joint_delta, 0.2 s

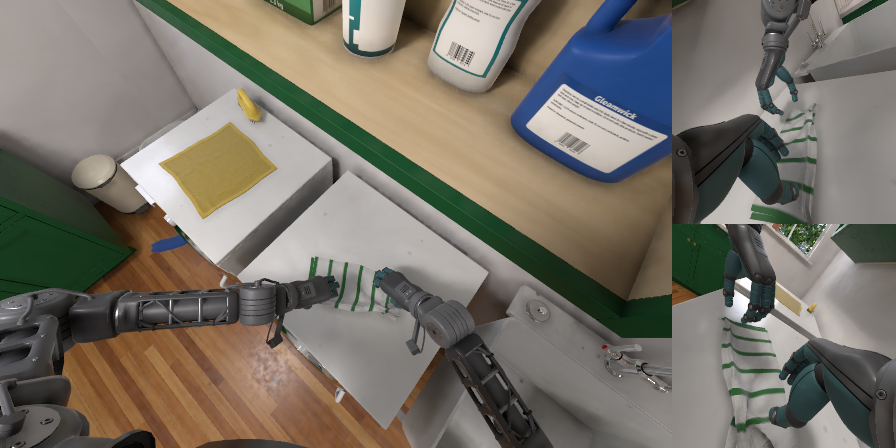R joints -8 35 -32 121 32 -51 -14, 366 -95 80, 9 6 -99, 60 79 10, 42, tips 15 18 124, 21 75 125, 4 76 125, -13 76 122. L joints 19 56 -73 127 13 -38 27, 308 77 84, 9 -8 -99, -57 81 -12, 42, tips 15 -18 124, 21 -75 126, 4 -75 125, -13 -76 121. Torso joints 527. Base. Head 14 66. Camera 218 14 818, 39 10 -91, 24 -97 0

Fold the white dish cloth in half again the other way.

R608486443438593448418501t500500500m500501500r500500500 L600469437468647490370499t500501500 B500500500
